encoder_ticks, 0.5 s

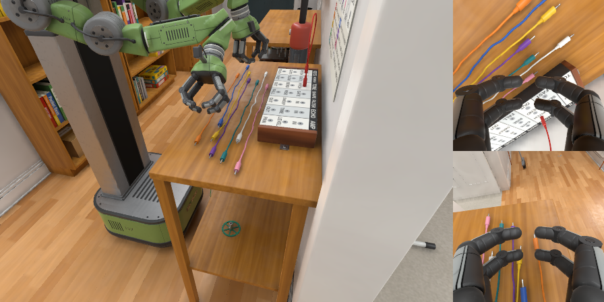R joints -22 -26 77 44 74 143 -41, 442 -244 848, 0 -77 -64, -99 6 -8, 16, tips 18 -16 130, 18 16 131, -18 16 130, -18 -16 131. L joints -14 -29 79 62 33 -121 -75, 509 123 859, 29 7 -96, 60 77 23, 15, tips 18 16 131, 18 -16 131, -18 -16 130, -18 16 130. Torso joints 654. Base. Camera 689 -800 1183, -25 75 -61, 96 28 -4
1796,1757,2927,2551,2886,3681,1582,16,18,-16,130,18,16,131,-18,16,130,-18,-16,131,1883,1721,2952,2755,2426,676,1189,15,18,16,131,18,-16,131,-18,-16,130,-18,16,130,654,0,0,2048

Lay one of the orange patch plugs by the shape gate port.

1767,1731,2954,2492,2811,3691,1542,16,18,-17,130,18,16,131,-18,16,130,-18,-15,131,1884,1727,2976,2699,2490,396,916,15,18,16,131,18,-16,131,-18,-16,130,-18,16,130,653,0,0,2048
